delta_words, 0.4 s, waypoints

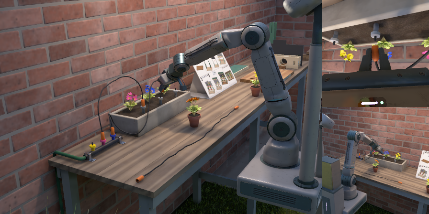R -10 507 1830, -39 68 62, -77 13 -63, 15. Base. Camera 681, -1 31 95, 100 4 0

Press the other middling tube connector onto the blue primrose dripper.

R left 10 down 11 away 17 tipnear 2 cw 7 tipleft 8 close 15 B500500500
